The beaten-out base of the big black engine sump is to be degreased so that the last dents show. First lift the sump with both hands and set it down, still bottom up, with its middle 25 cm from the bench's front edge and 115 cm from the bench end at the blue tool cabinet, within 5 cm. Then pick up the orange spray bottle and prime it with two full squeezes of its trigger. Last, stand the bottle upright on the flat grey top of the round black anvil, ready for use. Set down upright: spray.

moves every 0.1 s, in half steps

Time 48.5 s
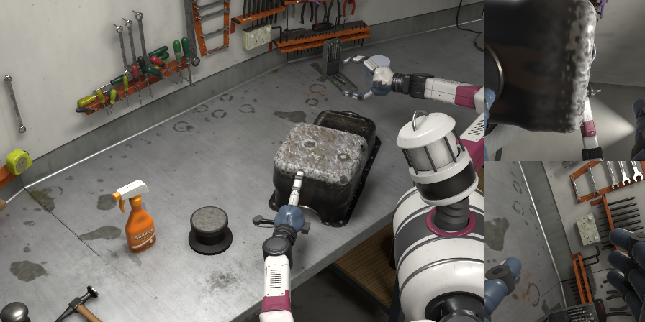C540 R579817729409511541505407536085t500448645i523550647m500550647r477550647e675790641 L532828600528506596502400506126t500577644i523400631m500425646r477400631e520816465

hold
hold
R496486498498500504500 L490494497503494505500t500498500i500499500m500501500r500499500
R488468494496502508500 L480486492508486511500t500496500m500503500
R476442483492504513500 L465472485513476522500t500492503i500502502m500513504r500502502
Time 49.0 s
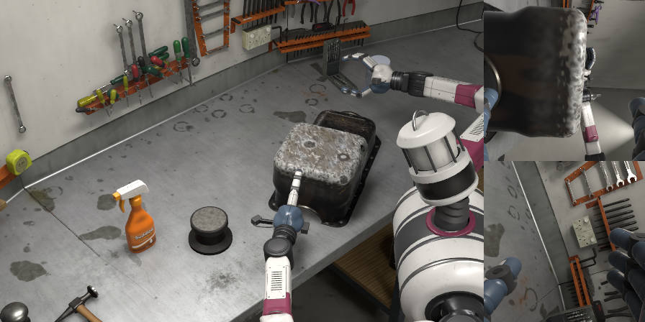C540 R577813728409509541508408538085t500448645i523550647m500550647r477550647e675789641 L529826599521504598507400502126t500573645i523397629m500428647r477397629e520818463

R466422473490506517500 L450460481516466533500t500497500i500501501m500503500r500501501
R448416458487506519500 L439450477516458540500t500495501m500509502
R433420447485504520500 L434448473514452544500t500486503i500504503m500522503r500504503
R419432437484502519500 L432448470510452545500t500498499i500500499m500501499r500500499e495480476
R413446432485500518500 L434448468502452545500t500500498i500499499m500496497r500499499e493454483
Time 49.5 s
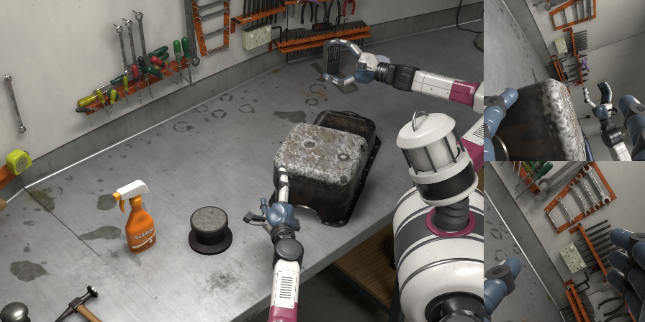C540 R560792715410500545525416549085t500448645i523550647m500550647r477550647e676789640 L512813592483494598544410502104t500564647i523400631m500443649r477400631e520819456

R406458426488498514500 L436448469496454542500t500502497m500492496e490430490
R404468423488496511500 L436452469488458542500t500499498m500499498e493416493
R402478420487494509500 L438454468482462540500t500496500m500500499
R399482419487492509500e435564551 L440454467476466539500t500489501i500503503m500514501r500503502
R402488420486492508500 L444456469471470535500t500496500i500500499m500503500r500499500
